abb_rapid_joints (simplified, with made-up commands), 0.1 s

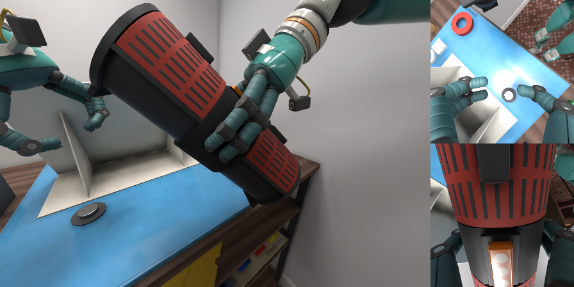R joints 73 65 -60 115 -71 53 58, 412 -50 1007, 0 68 -73, -100 0 0, 104, tips 0 -61 146, 12 60 147, -12 60 147. L joints 112 72 -110 105 130 -50 9, 451 162 992, -1 -43 -90, -90 40 -18, 43, tips 0 31 130, 12 -29 130, -12 -30 130. Torso joints 483. Base. Head -9 23. Camera 200 -15 1074, 91 -15 -39, -16 -99 0
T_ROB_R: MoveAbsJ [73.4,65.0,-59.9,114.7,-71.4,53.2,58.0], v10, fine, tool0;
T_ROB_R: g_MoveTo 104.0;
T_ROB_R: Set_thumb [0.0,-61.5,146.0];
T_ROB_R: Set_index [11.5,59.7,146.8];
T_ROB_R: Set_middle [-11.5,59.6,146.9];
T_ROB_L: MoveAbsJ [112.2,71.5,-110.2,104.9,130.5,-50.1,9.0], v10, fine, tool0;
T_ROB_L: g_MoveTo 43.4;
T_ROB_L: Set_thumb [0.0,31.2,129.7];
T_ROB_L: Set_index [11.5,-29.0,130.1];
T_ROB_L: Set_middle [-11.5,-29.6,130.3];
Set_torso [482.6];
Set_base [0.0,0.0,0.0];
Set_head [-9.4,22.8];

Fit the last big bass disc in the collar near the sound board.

T_ROB_R: MoveAbsJ [73.5,65.0,-59.8,114.5,-70.9,53.4,57.8], v40, fine, tool0;
T_ROB_R: g_MoveTo 89.1;
T_ROB_R: Set_thumb [0.0,-25.9,145.5];
T_ROB_R: Set_index [11.5,29.7,147.3];
T_ROB_R: Set_middle [-11.5,30.6,147.4];
T_ROB_L: MoveAbsJ [113.7,65.7,-116.9,105.9,119.3,-49.7,13.2], v300, fine, tool0;
T_ROB_L: g_MoveTo 43.6;
T_ROB_L: Set_thumb [0.0,31.1,129.7];
T_ROB_L: Set_index [11.5,-28.8,129.6];
T_ROB_L: Set_middle [-11.5,-29.6,130.2];
Set_base [-0.1,-0.1,0.0];
